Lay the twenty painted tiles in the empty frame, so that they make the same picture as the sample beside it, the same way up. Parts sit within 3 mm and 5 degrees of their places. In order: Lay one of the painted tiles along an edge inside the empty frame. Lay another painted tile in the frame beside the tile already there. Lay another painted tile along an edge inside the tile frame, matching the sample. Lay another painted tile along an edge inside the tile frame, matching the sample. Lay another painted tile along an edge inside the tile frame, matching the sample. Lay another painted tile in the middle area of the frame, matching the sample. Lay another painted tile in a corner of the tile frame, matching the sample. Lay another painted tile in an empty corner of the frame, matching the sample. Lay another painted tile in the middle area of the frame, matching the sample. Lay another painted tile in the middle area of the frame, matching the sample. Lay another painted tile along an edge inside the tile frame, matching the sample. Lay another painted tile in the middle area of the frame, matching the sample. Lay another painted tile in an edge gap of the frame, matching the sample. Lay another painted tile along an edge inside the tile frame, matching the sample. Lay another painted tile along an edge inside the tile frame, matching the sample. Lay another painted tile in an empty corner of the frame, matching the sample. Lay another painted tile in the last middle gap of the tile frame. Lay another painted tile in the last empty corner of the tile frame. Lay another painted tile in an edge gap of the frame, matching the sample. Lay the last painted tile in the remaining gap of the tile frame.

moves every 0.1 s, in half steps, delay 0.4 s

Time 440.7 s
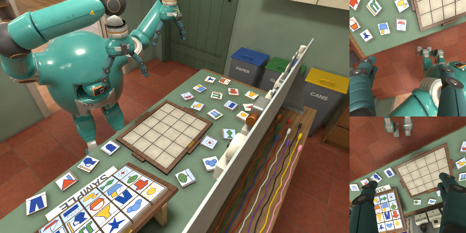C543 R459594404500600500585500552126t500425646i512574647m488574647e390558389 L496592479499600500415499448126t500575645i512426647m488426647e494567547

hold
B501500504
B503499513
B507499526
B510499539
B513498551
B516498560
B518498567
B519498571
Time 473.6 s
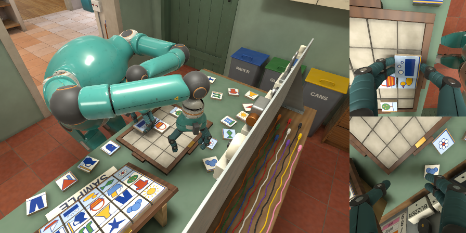C543 R514628357500600500597500526074t500454646i512544647m488545647e441577345 L468649401496600503420495560051t500534645i512466647m488466647e507602463

L492508501500502500500
L494514500
L498518500
L500514500
L500508500
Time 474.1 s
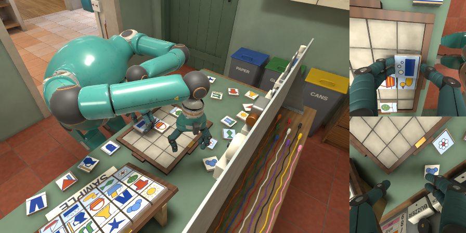C543 R514628357500600500597500526074t500454646i512544647m488545647e441577345 L467650401496600503420495560051t500534645i512466647m488466647e507602463

hold
hold
hold
R510508501 Lt500496500i500503500m500503500
R522520504 L500498500t500499500i500501500m500501500
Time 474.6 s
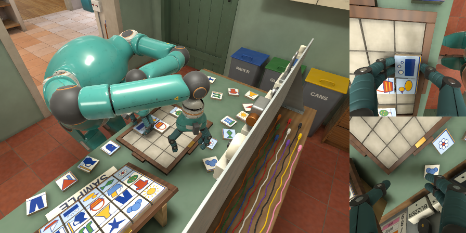C543 R514628357500600500597500526074t500454646i512544647m488545647e441577345 L467653401496600503421495561051t500534645i512466647m488466647e507604463

R543536509 L500492500t500501500i500498500m500498500
R559548514 L502482502500498500500t500503500i500497500m500497500
R571560517 L509472509500490500500t500504500i500496500m500496500
R573564517 L517466521500478500500t500508500i500492500m500492500
R561558514e555534544 L533468540502458498500t500509500i500492500m500492500e527462544
R543544509 L548472557502440498500e534450564
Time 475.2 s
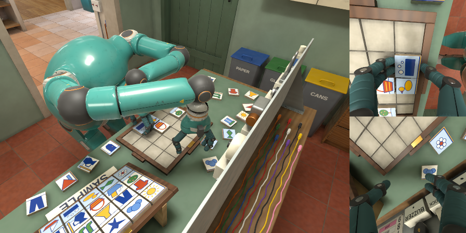C543 R521633358500600500597500526074t500454646i512544647m488545647e450581349 L467651401496600503421495561054t500535646i512465647m488465647e507603463

R524526504 L561478572502422498500e542462583
R510514501 L572484581502410498500e545478597
R504504500 L576490587502406496500e540482608
L576496587502404496500
L574498587502404498500
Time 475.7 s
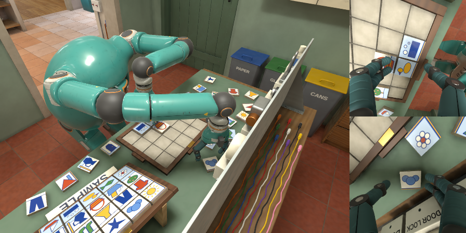C543 R537648362499600500597501526074t500454646i512544647m488545647e463590359 L476643411497600503404496527072t500545646i512456647m488456647e515594477

L576500587502404498500
L576500587504404498500
L576500585502406498500
L576504585502406498500e491494603
L574508587502404498500e483490597
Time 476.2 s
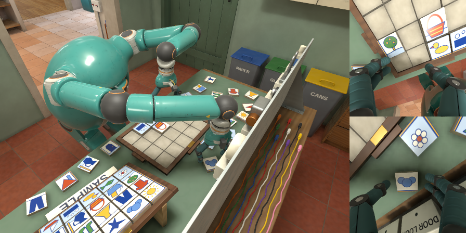C543 R538649362500600500597500526074t500454646i512544647m488545647e463590359 L496641434497600501419498441073t500546646i512456647m488456647e523591508

L574512587502404498500
R500502500 L574516585502406498500
L572520579500412496500
L565524574500420496500
L550524557500436498500
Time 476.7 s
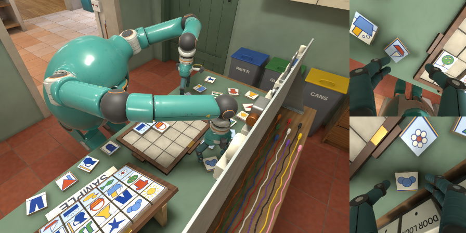C543 R538649362500600500597500526074t500454646i512544647m488545647e463590359 L517643458498600501497500400073t500546646i512456647m488456647e520590536

L535524540500456500500
L520518523500476500500
L509510509502488500500
hold
hold
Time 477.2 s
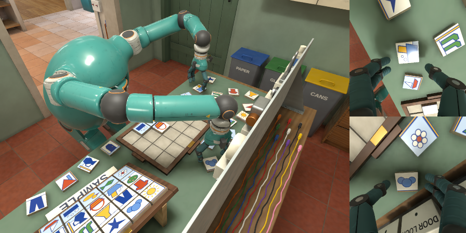C543 R538649362500600500597500526074t500454646i512544647m488545647e463590359 L534649477500600499564500423073t500546646i512456647m488456647e514592551

hold
hold
hold
R496508502t500505500i500495500m500495500 L500500500
R494516504500498500500
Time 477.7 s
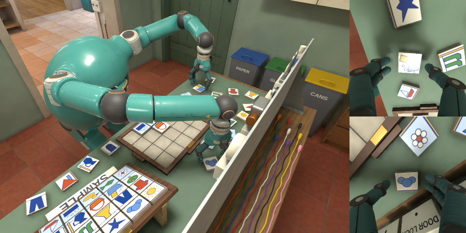C543 R538649362500600500597500526074t500454646i512544647m488545647e463590359 L536651479499600500570501429073t500546646i512456647m488456647e514593551

R496522502
R498520500t500505500i500495500m500495500
R500514498t500505500i500495500m500495500
R500506498t500505500i500495500m500495500
R500502500t500505500i500495500m500495500
Rt500505500i500495500m500495500
Rt500505500i500495500m500495500
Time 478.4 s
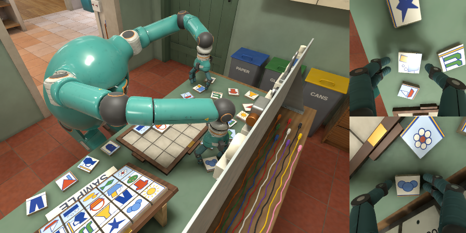C543 R537653362500600500596500527062t500460646i512539647m488539647e463592358 L536651479499600500570501429073t500546646i512456647m488456647e514593551

Rt500501500i500499500m500499500
Rt500504499i500497499m500497499
Rt500508498i500495499m500495499
R500492500t500509498i500494499m500494499
R500480502t500509498i500493499m500493499
R495468512500494500500
R488464525500488500500
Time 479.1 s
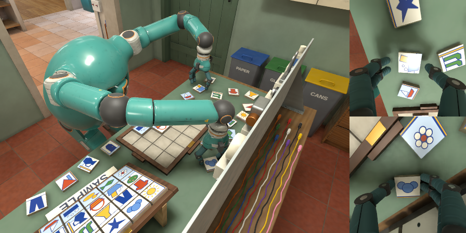C543 R537654362500600500596500526052t500465646i512534647m488534647e463592358 L536651479499600500570501429073t500546646i512456647m488456647e514593551

R479464546500476500500
R469468568500466500500
R460480589500456500500e479468493
R455492601500450500500e488474499
R455506599500450500500e496486502
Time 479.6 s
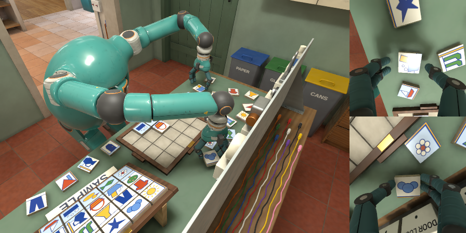C543 R535647366500600500595500533051t500466645i512534647m488534647e461589358 L536651479499600500570501429073t500546646i512456647m488456647e514593551

R458514589502454500500e500492504
R467518570502466502500
R477514550502476502500
R488512529502486500500
R495506512500494500500
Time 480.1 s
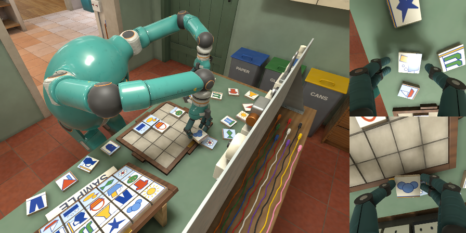C543 R523645393501600499569500572051t500466645i512534647m488534647e458582357 L536651479499600500570501429073t500546646i512456647m488456647e514593551

hold
R500500500
hold
hold
hold
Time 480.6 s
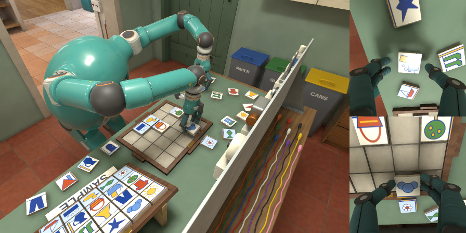C543 R519648400500600500560500580051t500466645i512534647m488534647e459582358 L536651479499600500570501429073t500546646i512456647m488456647e514593551

R498504498 L504508498500502500500t500495500i500505500m500505500
R496508498 L506516494
R498514498 L504520496500502500500i500505500
R500516500 L500520498t500495500i500505500m500505500
R500514500 L500514500t500495500i500505500m500505500
R500508500 L500508500t500495500i500505500m500505500
Lt500495500i500505500m500505500
Lt500495500i500505500m500505500
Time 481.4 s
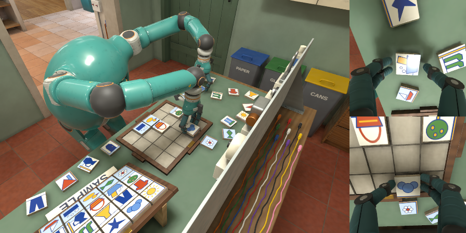C543 R519650400500600500560500580051t500466645i512534647m488534647e459583357 L537654479499600500569501428064t500541646i512460647m488460647e515594551

Lt500498500i500505500m500505500
Lt500498499i500502499m500501499
Lt500494498i500503499m500503499
Lt500490498i500505499m500505499
Rt500506499i500495499m500495499 L500498500
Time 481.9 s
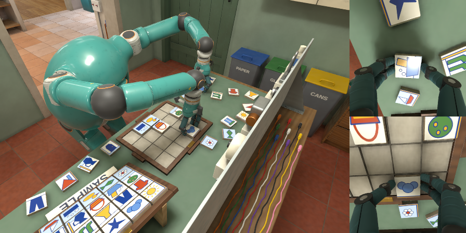C543 R519652400500600500560500580051t500466645i512534647m488534647e459584357 L537656479499600500569500428052t500536646i512467647m488466647e515595551

Rt500502500i500498500m500498500 L500488500t500492499i500506499m500506499
Rt500499500i500501500m500501500 L500476498500502500500i500507499m500507499
R500492500t500498500i500502500m500502500 L495466492500510500500
R500484500t500497500i500504500m500504500 L489460483500522500500
R508476493t500496500i500505500m500505500 L480460469500542500500
R519472485t500491500i500510500m500510500 L471464456500560500500
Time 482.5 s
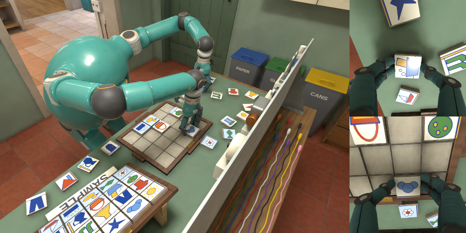C543 R519652400500600500560500580053t500465646i512534647m488534647e459584357 L537653479499600500569501427051t500534645i512466647m488466647e515594550

R534474474500498500500t500492500i500508500m500508500 L464472442500576500500
R550482464500494500500 L459480435500590500500
R559498456500494500500e524514522 L457488431500594500500e520498436
R561514452500494500500e526520526 L457494431500594500500e518494437
R549520460500494500500 L457496431500594502500
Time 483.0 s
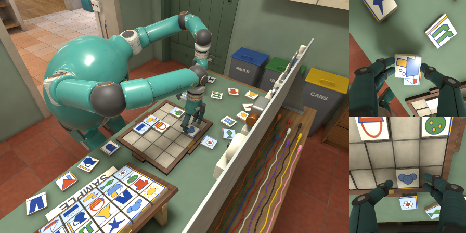C543 R523645397500600500559500580069t500457646i512543647m488543647e460583358 L531643469500600500530500405051t500534645i512466647m488466647e518592543

R536520473 L455498431500596502500
R521514485 L455500431498596500500
R510508493 L457500431498594500500
L457502431500594500500
L457506431500596500500e499506422
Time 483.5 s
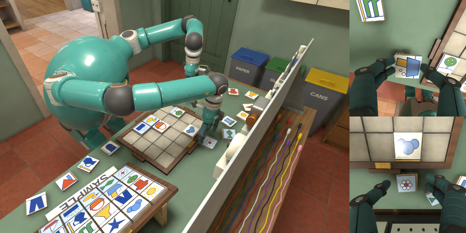C543 R537648386499600500555500583073t500454646i512545647m488545647e466588364 L518641450500600501444500417051t500534645i512466647m488466647e523592524

L457510431500596500500e495508426
L455512431500594500500e490512420
L457516435500588500500e489514431
L464520440498580500500
R500500500500498500500 L473522454500564500500
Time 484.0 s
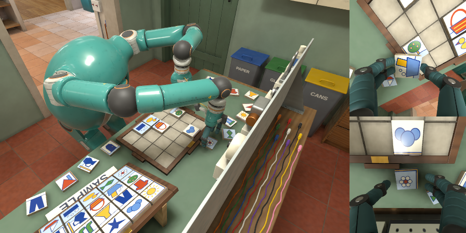C543 R538649386500600500555500583073t500454646i512545647m488545647e467589365 L507643431500600500400500493051t500534645i512466647m488466647e523595503

L480520469500544500500
L489514483500526500500
L495508492498512500500
hold
hold
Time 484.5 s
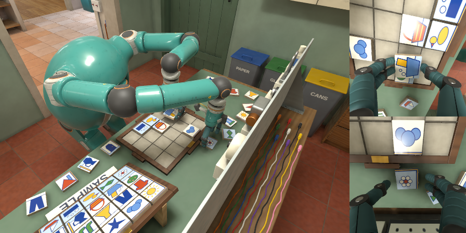C543 R538649386500600500555500584073t500454646i512545647m488545647e467589365 L497648417500600500417500556051t500534645i512466647m488466647e520599487

hold
L500500500
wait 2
R498508498t500505500i500495500m500495500 L498504500502500500500
R498518498 L498508500
R498522498t500505500 L498514500
R500520500t500505500i500495500m500495500 L500518500
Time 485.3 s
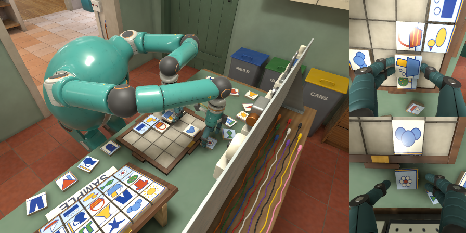C543 R538649386500600500555500584073t500454646i512545647m488545647e467589365 L497649415500600499420501560051t500534645i512466647m488466647e520600487

R500514500t500505500i500495500m500495500 L500514500
Rt500505500i500495500m500495500 L500506500
R500502500t500505500i500495500m500495500 L500502500
Rt500505500i500495500m500495500
Rt500505500i500495500m500495500
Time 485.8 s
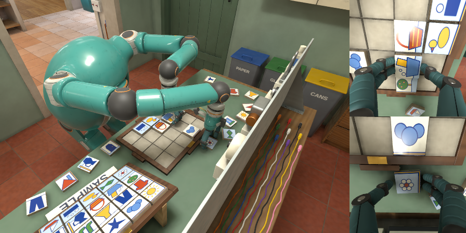C543 R538654385500600500555500584059t500462646i512538647m488538647e467592364 L496653416500600500420500560051t500534645i512466647m488466647e520602486

Rt500502499i500498499m500498499
Rt500506499i500496499m500496499
Rt500509498i500494499m500494499
R500498500 Lt500494499i500505499m500505499
R500490500m500493499 Lt500498500i500502500m500502500
R500482500i500493499 Lt500501500i500499500m500499500
R500486500 L500492500t500502500i500498500m500498500
L502482500t500503500i500496500m500496500
L511470507500498500500t500504500i500495500m500495500
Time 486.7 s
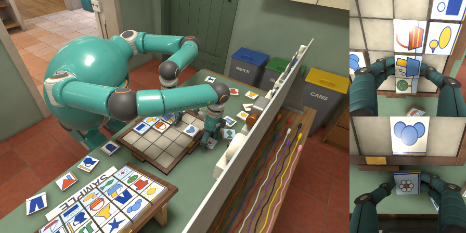C543 R538654385500600500555500584051t500466645i512534647m488534647e467592364 L496653416500600500420500560051t500534645i512466647m488466647e520602486

L525466518500496500500t500509500i500491500m500491500
L550466533500492500500t500508500i500492500m500492500
L573470545500488500500
L594476560500484502500
R498496502 L607482569500482502500
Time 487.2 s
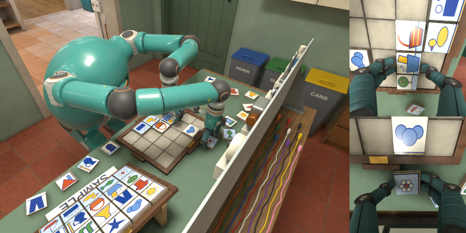C543 R538651385500600500555500584051t500466645i512534647m488534647e467591364 L498648417500600500420500560060t500539646i512462647m488462647e521599489

R493482511 L615486572500482500500
R483468521e488472497 L613492570500482498500e506494564
R467464538 L605494567500482498500e502494554
R452466555502502498500 L596496559500484500500e499496544
R437476573 L575500547500488500500
